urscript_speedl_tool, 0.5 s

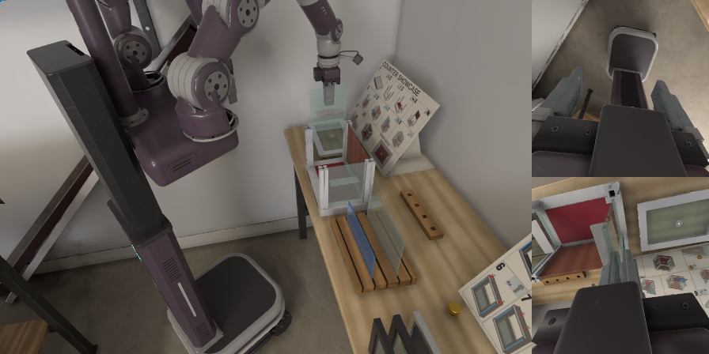R 147 526 1002, 0 100 0, -10 0 100, 8. L -202 490 1052, 0 100 0, 64 0 -77, 94. Base. Camera 813, -7 64 77, 99 12 0

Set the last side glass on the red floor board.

speedl(in_tool([0.001, 0.000, 0.151, 0.00, 0.00, 0.00]), a=5) # right
rq_move(255) # right
speedl(in_tool([0.000, 0.000, 0.000, 0.00, 0.00, 0.00]), a=5) # left
rq_move(0) # left
set_base([0.000, 0.000, 0.000])
